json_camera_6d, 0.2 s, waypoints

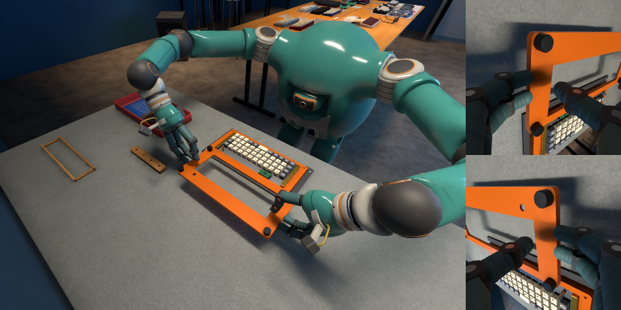R -114 3 608, 46 85 27, -62 9 78, 20, tips 0 -19 146, 12 18 146, -12 18 147. L 105 132 479, -50 28 82, -59 -80 -8, 20, tips 0 19 145, 12 -18 146, -12 -18 147. Base. Camera 501, 1 -72 -69
{"right": {"position": [-0.114, 0.003, 0.608], "rotation": [-0.637, 0.525, -0.564, -0.620, 0.086, 0.780], "gripper": 0.020, "thumb": [0.000, -0.019, 0.146], "index": [0.012, 0.018, 0.146], "middle": [-0.012, 0.018, 0.147]}, "left": {"position": [0.105, 0.132, 0.479], "rotation": [-0.639, 0.527, -0.560, -0.589, -0.804, -0.085], "gripper": 0.020, "thumb": [0.000, 0.019, 0.145], "index": [0.012, -0.018, 0.146], "middle": [-0.012, -0.018, 0.147]}, "base": [0.000, 0.000, 0.000]}

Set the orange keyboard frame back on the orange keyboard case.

{"right": {"position": [-0.082, -0.026, 0.634], "rotation": [-0.629, 0.531, -0.568, -0.612, 0.113, 0.783], "gripper": 0.005, "thumb": [0.000, -0.019, 0.146], "index": [0.012, 0.003, 0.141], "middle": [-0.012, 0.003, 0.142]}, "left": {"position": [0.118, 0.092, 0.515], "rotation": [-0.648, 0.522, -0.556, -0.569, -0.816, -0.103], "gripper": 0.005, "thumb": [0.000, 0.020, 0.145], "index": [0.012, -0.002, 0.141], "middle": [-0.012, -0.002, 0.142]}, "base": [0.000, 0.000, 0.000]}
